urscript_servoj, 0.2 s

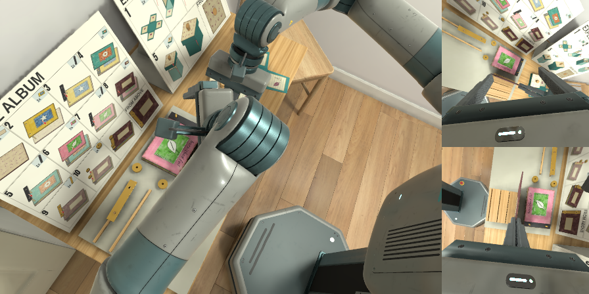R joints 85 36 -79 113 -86 81 -16, 542 -68 130, -2 31 -95, 100 6 0, 2. L joints 76 26 -54 128 -111 106 129, 559 44 233, 44 -28 -86, 54 -68 50, 128. Torso joints 639. Base. Camera 433 277 732, 11 -42 -90, -86 -50 13
servoj([1.4767, 0.6262, -1.3796, 1.9806, -1.5054, 1.4201, -0.2856]) # right
rq_move(251) # right
servoj([1.3351, 0.4550, -0.9477, 2.2283, -1.9434, 1.8423, 2.2495]) # left
rq_move(0) # left
set_torso([0.639])
set_base([0.000, 0.000, 0.0000])

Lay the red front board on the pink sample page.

servoj([1.4934, 0.6348, -1.3509, 1.9655, -1.4528, 1.4233, -0.2476]) # right
rq_move(255) # right
servoj([1.3585, 0.4473, -0.9783, 2.2202, -1.9404, 1.8241, 2.2682]) # left
